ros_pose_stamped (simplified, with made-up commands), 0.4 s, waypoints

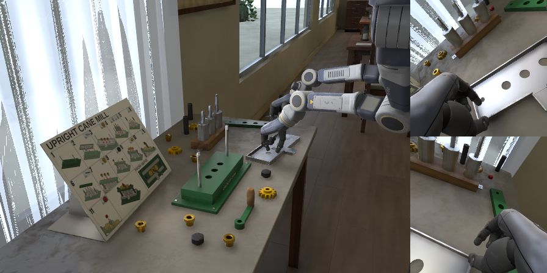R 463 -425 57, 5 25 -97, 98 -21 0, 6, tips 14 32 125, 15 61 125, 6 44 74, -10 40 66, -21 39 60. L 414 -167 58, -2 -8 -100, -98 21 0, 9, tips 15 -32 124, 15 -69 126, 7 -43 74, -10 -40 66, -21 -39 59. Base. Camera 125 1078 622, 38 -85 -37, -92 -40 -3
right_pose: {position: {x: 0.4630, y: -0.4252, z: 0.0571}, orientation: {x: -0.772, y: -0.623, z: -0.099, w: 0.079}}
right_gripper: {position: 0.0058}
right_thumb: {thumb_x: 0.0144, thumb_y: 0.0317, thumb_z: 0.1246}
right_index: {index_x: 0.0154, index_y: 0.0615, index_z: 0.1253}
right_middle: {middle_x: 0.0065, middle_y: 0.0435, middle_z: 0.0742}
right_ring: {ring_x: -0.0098, ring_y: 0.0404, ring_z: 0.0659}
right_little: {little_x: -0.0214, little_y: 0.0388, little_z: 0.0596}
left_pose: {position: {x: 0.4141, y: -0.1667, z: 0.0578}, orientation: {x: 0.629, y: -0.776, z: 0.027, w: 0.033}}
left_gripper: {position: 0.0089}
left_thumb: {thumb_x: 0.0149, thumb_y: -0.0322, thumb_z: 0.1241}
left_index: {index_x: 0.0146, index_y: -0.0690, index_z: 0.1256}
left_middle: {middle_x: 0.0066, middle_y: -0.0432, middle_z: 0.0741}
left_ring: {ring_x: -0.0098, ring_y: -0.0401, ring_z: 0.0659}
left_little: {little_x: -0.0210, little_y: -0.0390, little_z: 0.0592}
base: {forward: 0.0000, left: 0.0000, turn_left: 0.000}

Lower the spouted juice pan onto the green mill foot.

right_pose: {position: {x: 0.4616, y: -0.4254, z: 0.0367}, orientation: {x: -0.772, y: -0.622, z: -0.101, w: 0.084}}
right_gripper: {position: 0.0060}
right_thumb: {thumb_x: 0.0140, thumb_y: 0.0312, thumb_z: 0.1240}
right_index: {index_x: 0.0152, index_y: 0.0619, index_z: 0.1253}
right_middle: {middle_x: 0.0064, middle_y: 0.0433, middle_z: 0.0741}
right_ring: {ring_x: -0.0098, ring_y: 0.0405, ring_z: 0.0661}
right_little: {little_x: -0.0209, little_y: 0.0395, little_z: 0.0591}
left_pose: {position: {x: 0.4153, y: -0.1662, z: 0.0368}, orientation: {x: 0.629, y: -0.776, z: 0.027, w: 0.033}}
left_gripper: {position: 0.0090}
left_thumb: {thumb_x: 0.0147, thumb_y: -0.0322, thumb_z: 0.1241}
left_index: {index_x: 0.0144, index_y: -0.0692, index_z: 0.1256}
left_middle: {middle_x: 0.0065, middle_y: -0.0432, middle_z: 0.0741}
left_ring: {ring_x: -0.0098, ring_y: -0.0400, ring_z: 0.0659}
left_little: {little_x: -0.0208, little_y: -0.0385, little_z: 0.0585}
base: {forward: 0.0000, left: 0.0001, turn_left: 0.000}
